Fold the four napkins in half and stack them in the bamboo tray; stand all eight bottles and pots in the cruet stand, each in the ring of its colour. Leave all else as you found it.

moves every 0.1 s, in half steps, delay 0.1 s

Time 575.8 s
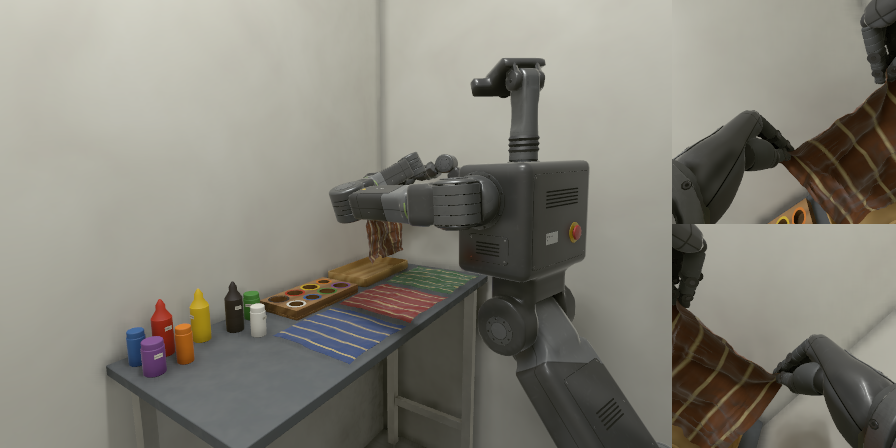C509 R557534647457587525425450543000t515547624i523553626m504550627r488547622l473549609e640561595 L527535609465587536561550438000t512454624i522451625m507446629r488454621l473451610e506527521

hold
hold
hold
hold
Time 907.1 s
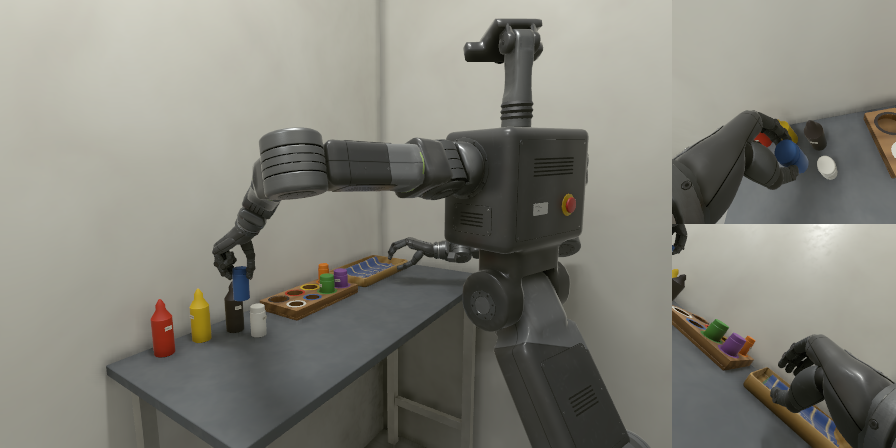C509 R548588595425563518438423514031t515524624i521570625m504570625r488571622l472573609e671564561 L441566497507598519594499466033t515480625i524431626m506431625r490457556l478459551e481502404

L560498571500516498500
L560500573500516500500
L556500575500516500500
L556502577500518500500
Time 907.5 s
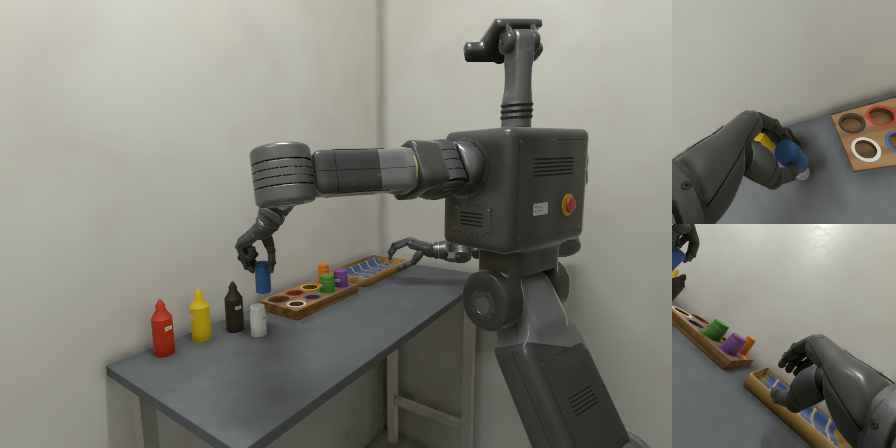C509 R548588595425564518438423513031t515524624i521570625m504570625r488571622l472573609e671564561 L450567510510598518590499457033t515480625i524431626m506431625r490457556l478459551e475506412

L552504577500516500500
L551506579500516500500
L549508579500516500500e474524568
L549508579500516500500e478524570
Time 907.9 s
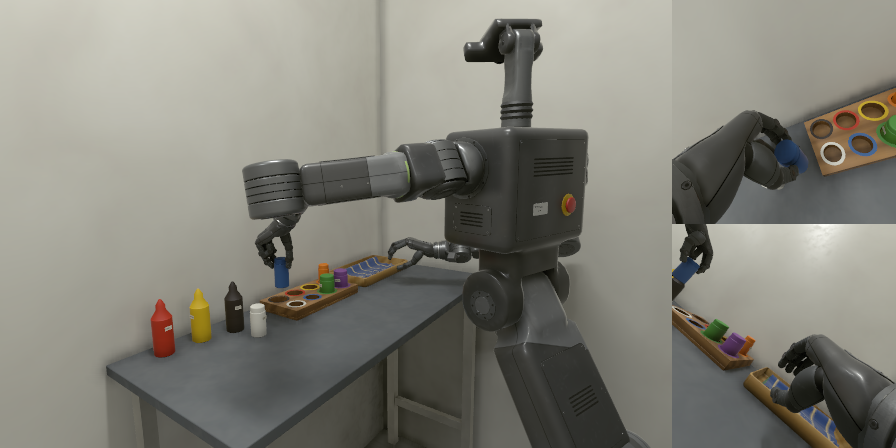C509 R548588595425563518438423514031t515524624i521570625m504570625r488571622l472573609e671564561 L461569527512598516584499447033t515480625i524431626m506431625r490457556l478459551e470512425

L547508578502516500500e482522573
L550512577502516500500
L550516577500516500500
L551522579500516500500
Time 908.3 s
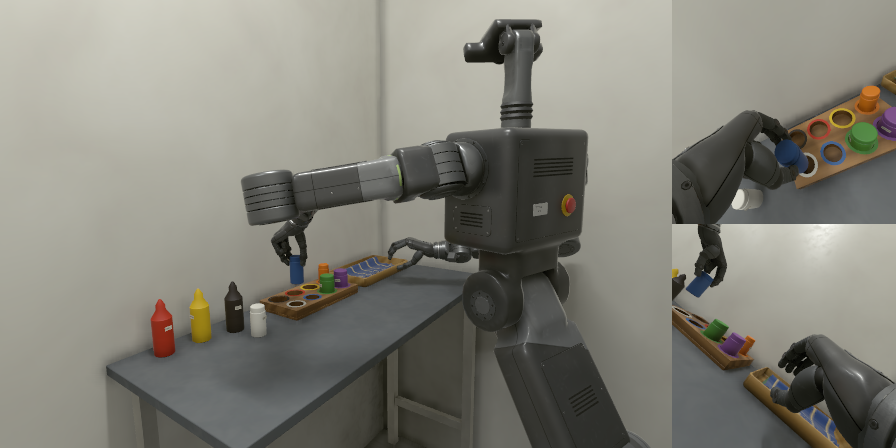C509 R548588596425564518438423514031t515524624i521570625m504570625r488571622l472573609e672564561 L470572542514598515578499438033t515480625i524431626m506431625r490457556l478459551e467517439

L551528581500514500500
L539536562500512502500
L523538536500508502500
L511538511
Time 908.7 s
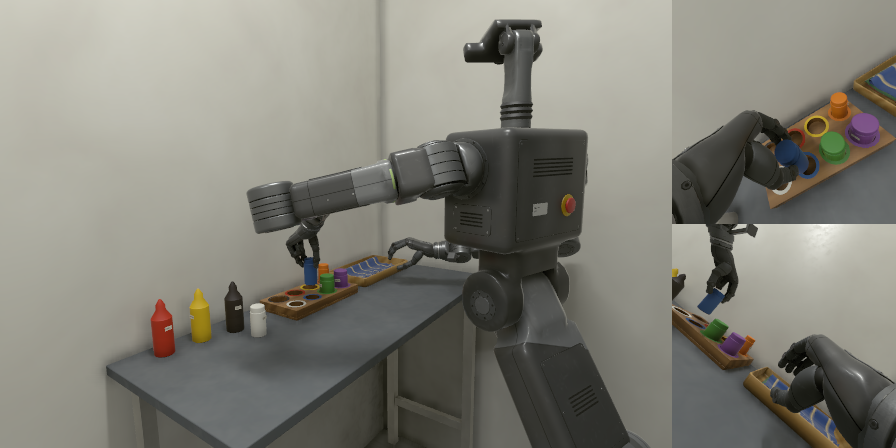C509 R548588596425564518438423514031t515524624i521570625m504570625r488571622l472573609e672564561 L476578552514598514574499432033t515480625i524431626m506431625r490457556l478459551e467523452

L504534500502502500500
L502520496
hold
hold
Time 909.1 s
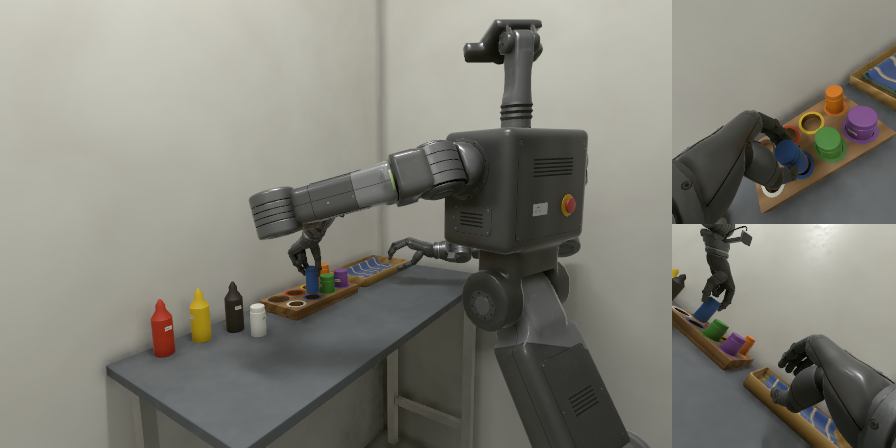C509 R548588596425564518438423514031t515524624i521570625m504570625r488571622l472573609e672564561 L477583552514598514573499432033t515480625i524431626m506431625r490457556l478459551e467525452

hold
L500496500
hold
L500498500500500498500
L498502500502500496500
L498504500t502487497i498508498
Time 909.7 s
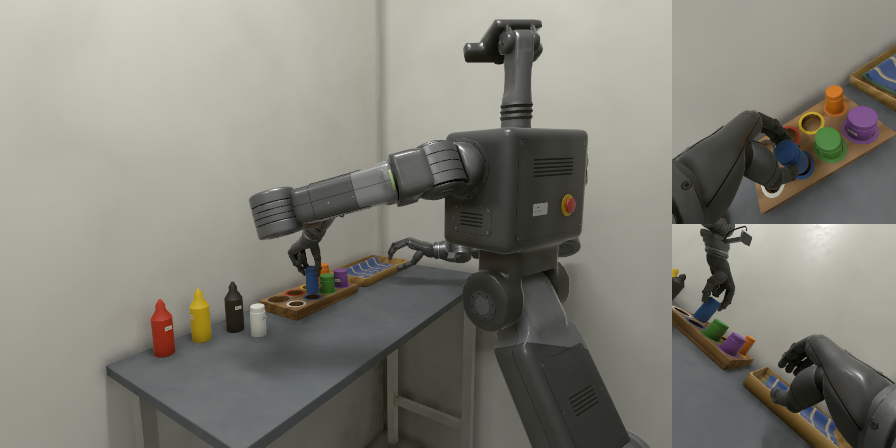C509 R548588596425564518438423514031t515524624i521570625m504570625r488571622l472573609e672564561 L476583553515598514573499432033t515480625i524431626m506431625r490457556l478459551e467525452

L498506498
L502506498
L502510498
L502510500
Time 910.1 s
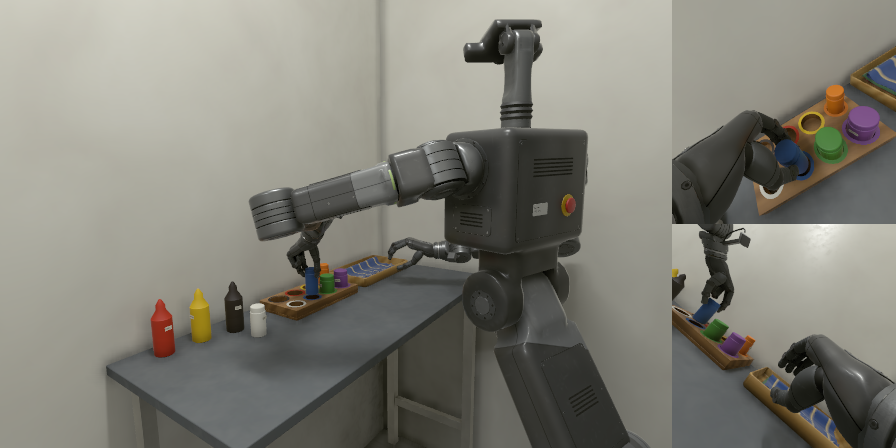C509 R548588596425563518438423514031t515524624i521570625m504570625r488571622l472573609e672564561 L476585553516598515573499432033t516479624i523431626m506431625r490457556l478459551e467526452

L502512500
L502512498
L500514498
L500514498
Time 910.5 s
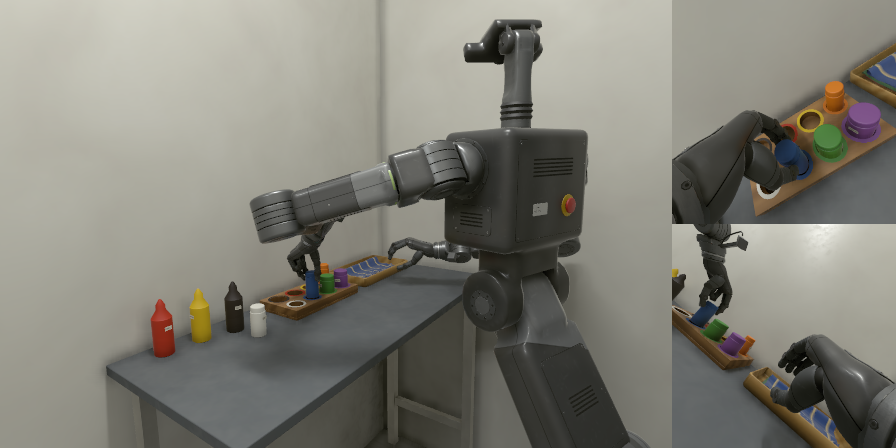C509 R548588596425564518438423514031t515524624i521570625m504570625r488571622l472573609e672564561 L476587553516598515573499432033t516479624i523431626m506431625r490457556l478459551e468527452

L502514498
L502514498
L502512500
L502510500
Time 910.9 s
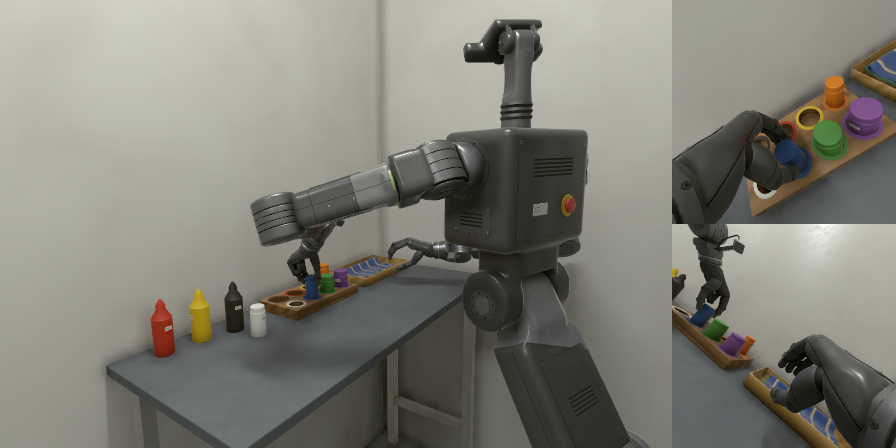C509 R548588596425564518438423514031t515524624i521570625m504570625r488571622l472573609e672564561 L476591553516598515573499432033t516479624i523431626m506431625r490457556l478459551e468528452

L502506500
hold
L502500498
hold
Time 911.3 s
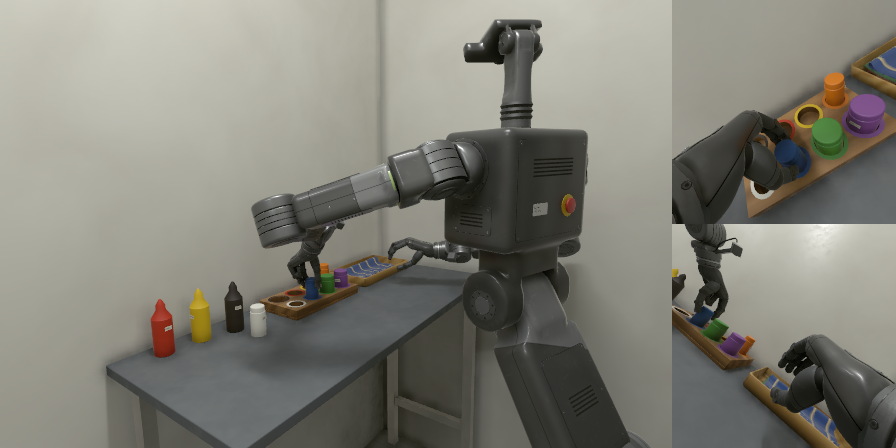C509 R548588596425564518438423514031t515524624i521570625m504570625r488571622l472573609e672564561 L476592553516598515573499432033t516479624i523431626m506431625r490457556l478459551e468529453

hold
hold
Lt500488498
hold
L500498496
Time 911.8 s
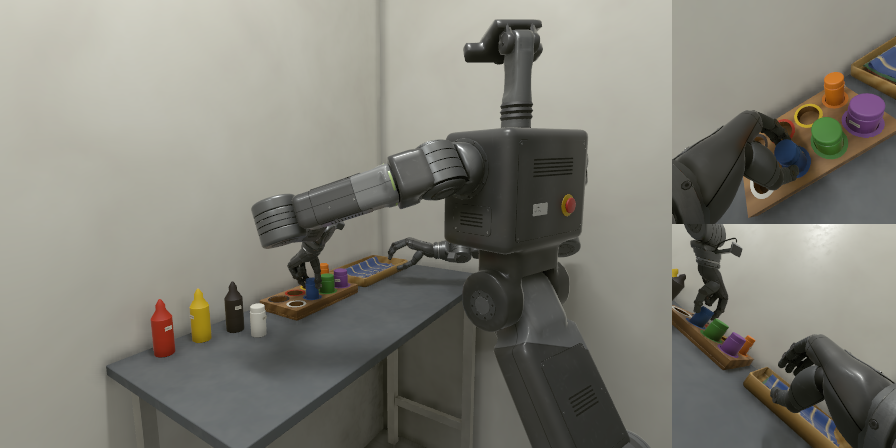C509 R548588596425563518438423514031t515524624i521570625m504570625r488571622l472573609e672564561 L476592553516598515573499432033t515480624i523431626m506431625r490457556l478459551e468529453

hold
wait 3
Lt501490499i499506499m500503500
Lt500497500i500502500m500501500
Lt500501500i500499500m500499500
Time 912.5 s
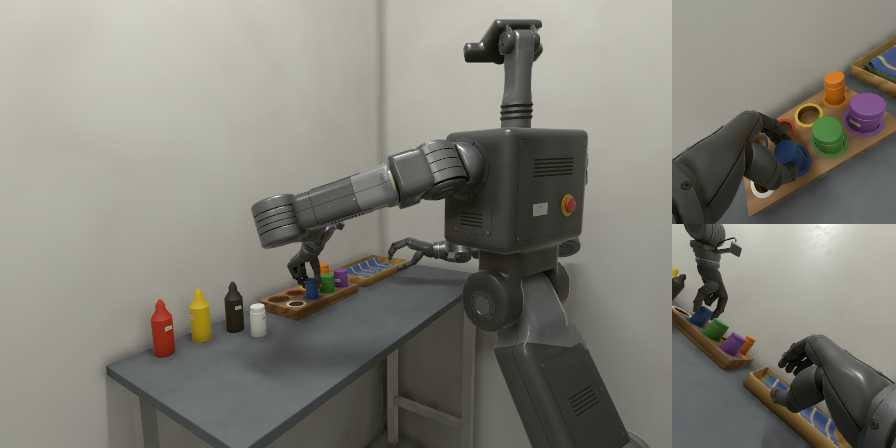C509 R548588596425563518438423514031t515524624i521570625m504570625r488571622l472573609e672564561 L476592552516598515573499432034t515480625i523431626m506431625r490457556l478459551e468529452

Li500499500m500499500
Lt500501500i500498500m500498500
Lt500502500i500497500m500497500
Lt500505500i500493500m500493500r500501501l500501501
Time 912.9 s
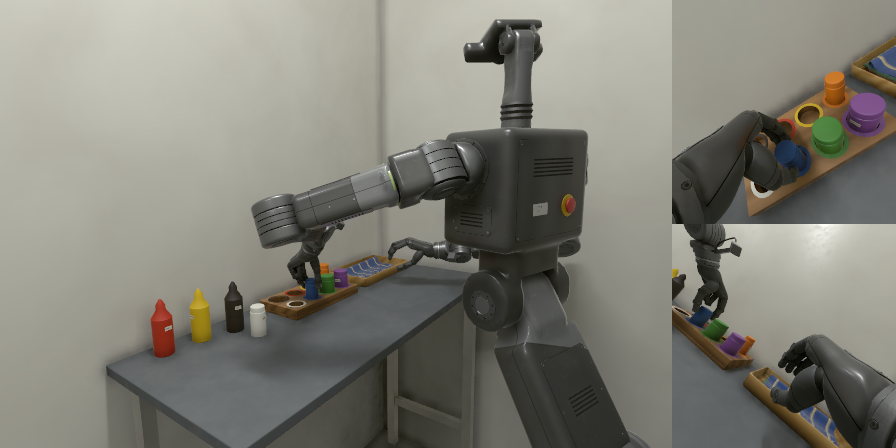C509 R548588596425563518438423514031t515524624i521570625m504570625r488571622l472573609e672564561 L476592552516598515573499432039t515482625i524428626m506429626r490457556l478459551e468529452

Li500493500m500493500r500501502l501502503
Lt500502500r500502506l501502505
Lr500501504
Lt500499500r500503504
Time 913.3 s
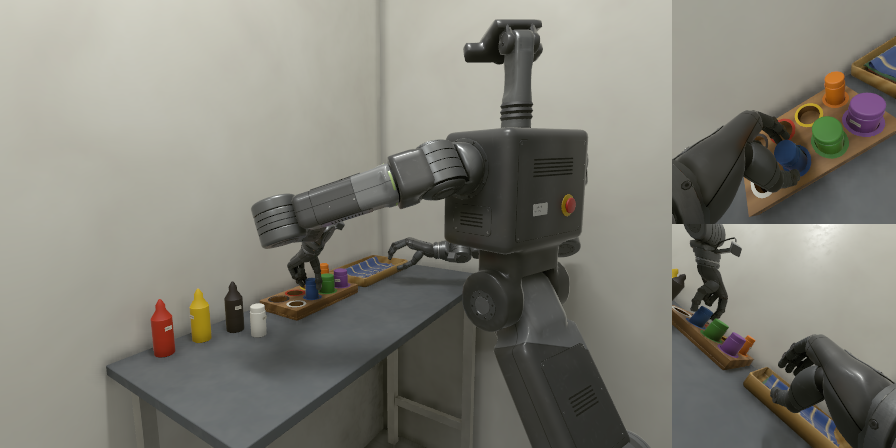C509 R548588596425563518438423514031t515524624i521570625m504570625r488571622l472573609e672564561 L476592552516598515573499432049t515486625i524422626m506422626r490459561l479461555e468529452

Lr500501505l500499503
Ll500500504
Ll500500503
hold
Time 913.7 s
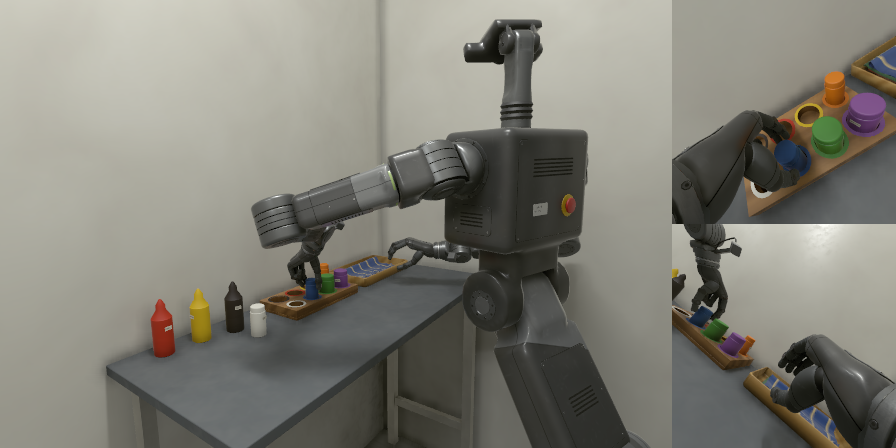C509 R548588596425563518438423514031t515524624i521570625m504570625r488571622l472573609e672564561 L476592552516598515573499432048t515485625i524422626m506422626r490460566l478461559e468529452

Lr500500501
L500490500
L500476500e496484502
L500456498
L500440496498500502500
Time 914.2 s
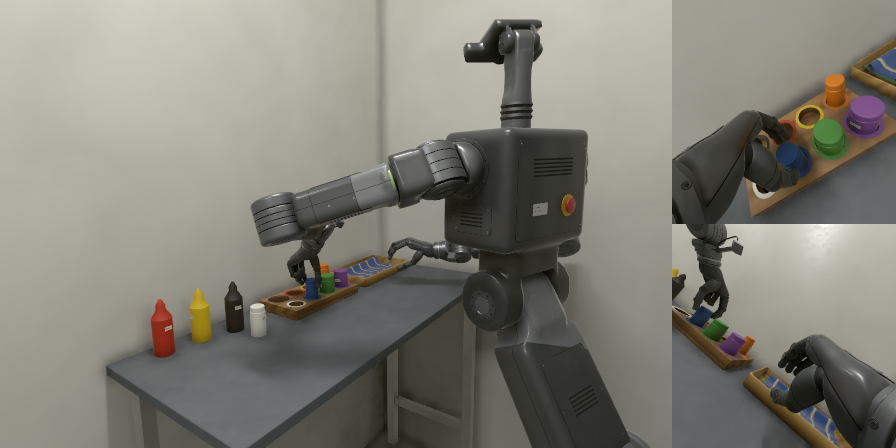C509 R548588596425563518438423514031t515524624i521570625m504570625r488571622l472573609e672564561 L476589552516598515573499432048t515485625i524422626m506422626r490460566l478461559e468527452

L495434484498502504500t500501500m500499500
L483436464496502504500
L473448445496504504500i500499500m500498500
L465460435495504506500
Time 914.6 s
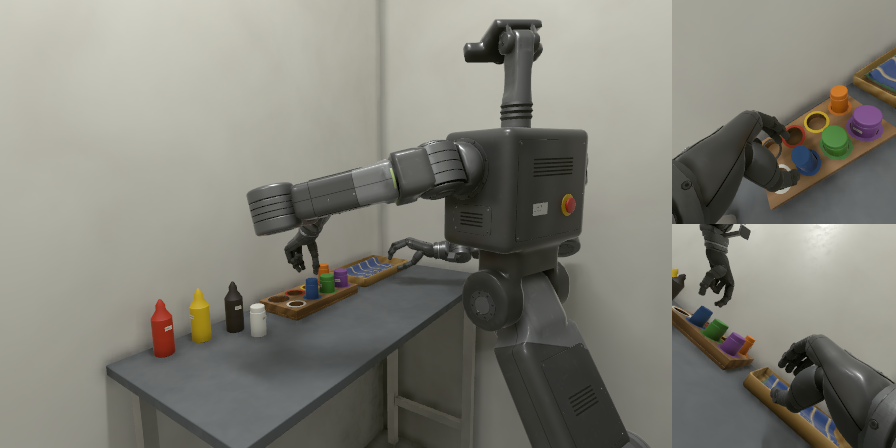C509 R548588596425563518438423514031t515524624i521570625m504570625r488571622l472573609e671564561 L473577547514598513572499431050t515486625i524421626m506421626r490460566l478461559e467521446

L464476431495504506500
L464488431495504506500
L464494433494506505500
L464496433494506505500
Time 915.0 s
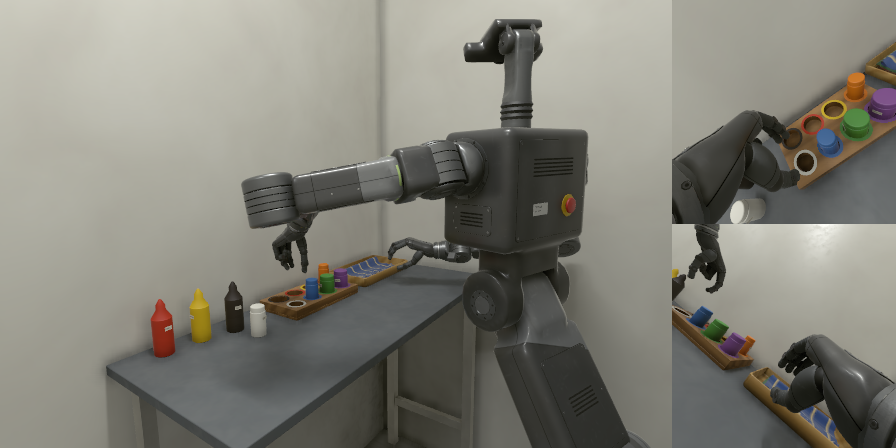C509 R548588595425563518438423514031t515524624i521570625m504570625r488571622l472573609e671564561 L465574533510599509570499429050t515486625i524421626m506420626r490460566l478461559e468516433

L464496433494504505500
L462496432495504508500
L462496434495504508500
L458498434495506508500
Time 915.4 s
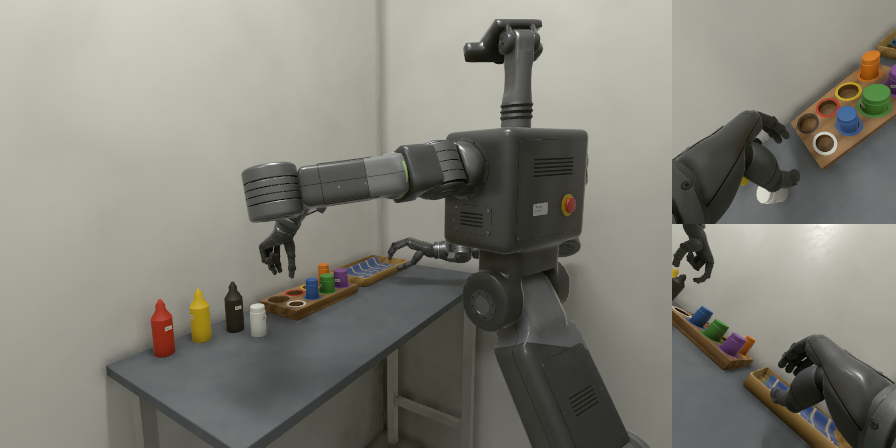C509 R548588595425563518438423514031t515524624i521570625m504570625r488571622l472573609e671564561 L457574518505600505568500426051t515486625i524421626m506420626r490460566l478461559e471511421

L457502438494504505500
L457510442494504505500
L458518446495504506500
L462522453495504506500
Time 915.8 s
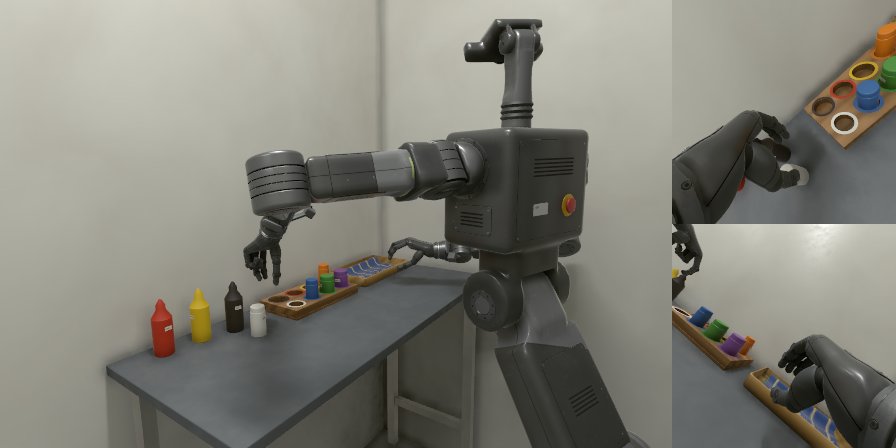C509 R548588595425563518438423513031t515524624i521570625m504570625r488571622l472573609e671564561 L449576508502600502566500425051t515486625i524421626m506420626r490460566l478461559e475507413

L469522461
L478518472498502504500
L487512483
hold
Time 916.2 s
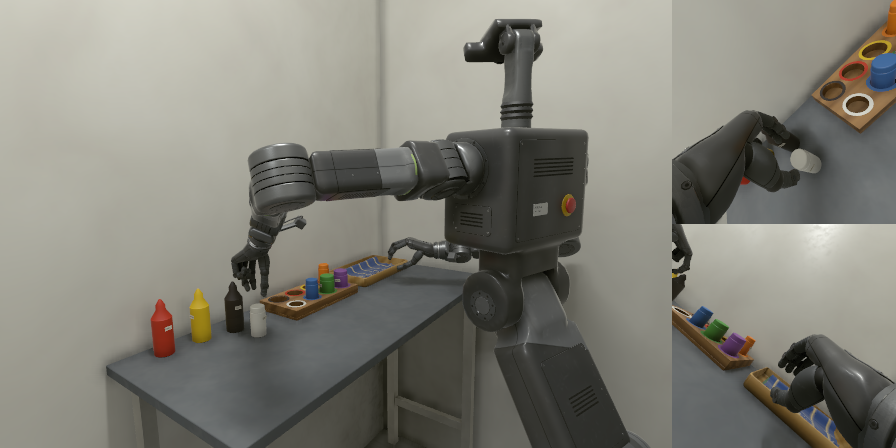C509 R548588595425563518438423513031t515524624i521570625m504570625r488571622l472573609e671564561 L444580502500600500564500424051t515486625i524421626m506420626r490460566l478461559e476506410

L500498500498500500500
hold
hold
L502500502500506500500
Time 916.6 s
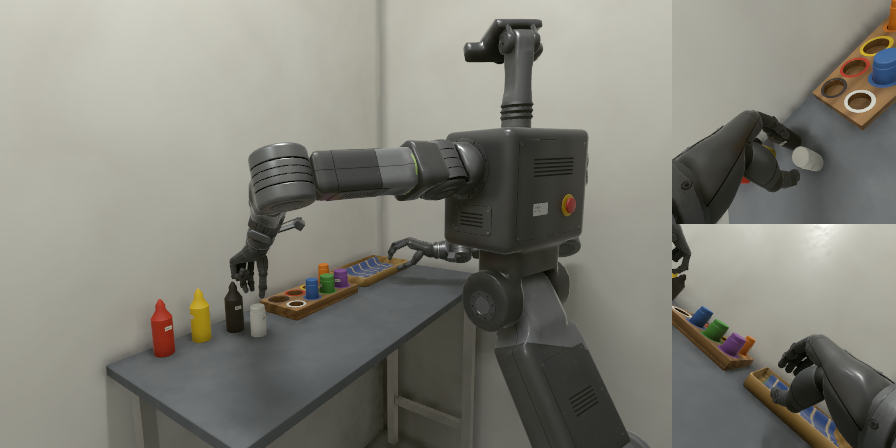C509 R548588595425563518438423514031t515524624i521570625m504570625r488571622l472573609e671564561 L444580502500600499564499423051t515486625i524421626m506420626r490460566l478461559e476506411

L502502502500512500500
L502506500500520500500
L502510500500524500500m500501500
L502514500500526500500
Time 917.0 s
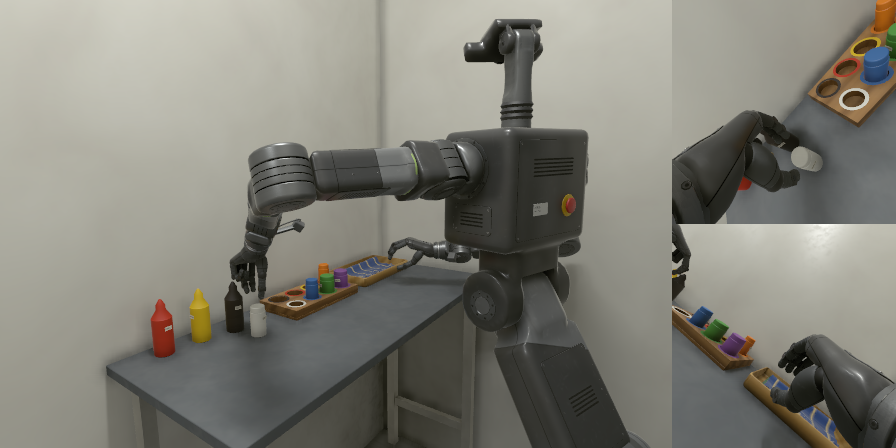C509 R548588595425563518438423513031t515524624i521570625m504570625r488571622l472573609e671564561 L444581502500600499555499417050t515486625i524421626m506420626r490460566l478461559e476506411

L502516500500524500500
L502520500500516500500
L502524500
L504528500
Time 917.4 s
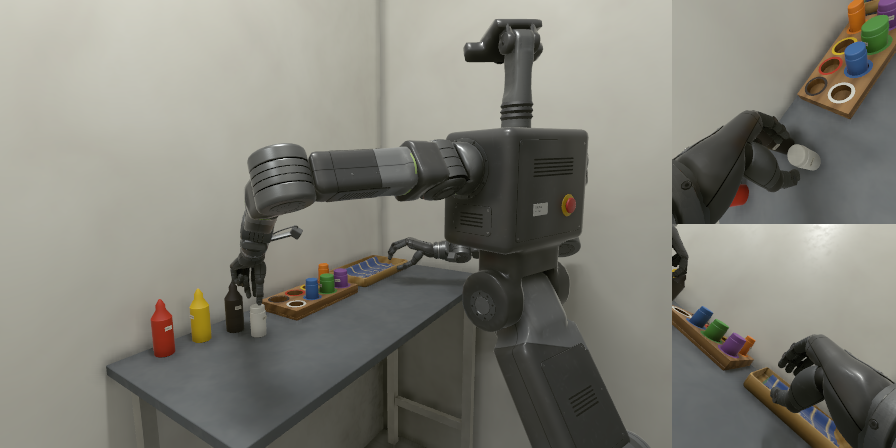C509 R548588595425563518438423513031t515524624i521570625m504570625r488571622l472573609e671564561 L444586502500600499545499411050t515486625i524421626m506421626r490460566l478461559e476507412

L502530500
L502532500
L502530502
L502524500
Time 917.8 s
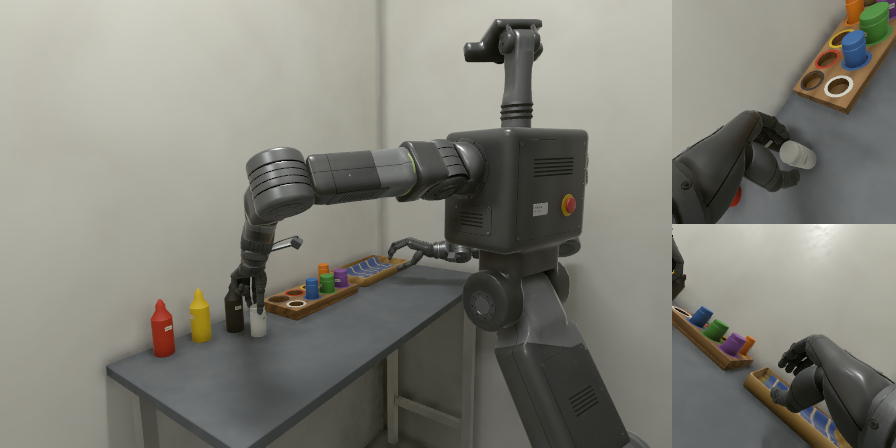C509 R548588595425563518438423514031t515524624i521570625m504570625r488571622l472573609e671564561 L444592502500600499546499411050t515486625i524421626m506421626r490460566l478461559e475509413

L502518500
hold
hold
hold
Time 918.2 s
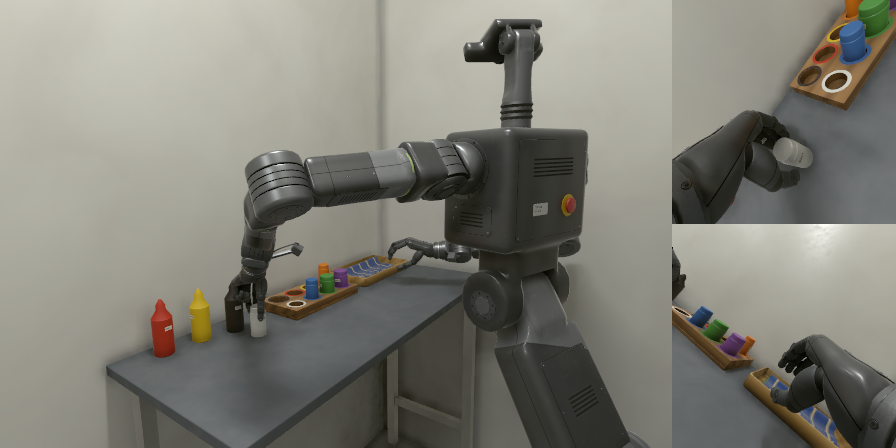C509 R548588595425563518438423514031t515524624i521570625m504570625r488571622l472573609e671564561 L444595502500600499546499411050t515486625i524421626m506421626r490460566l478461559e475509414

hold
hold
L502498502
L502498504
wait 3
Lt500497500i500503500m500503500
Lt500495500i500506500m500505500
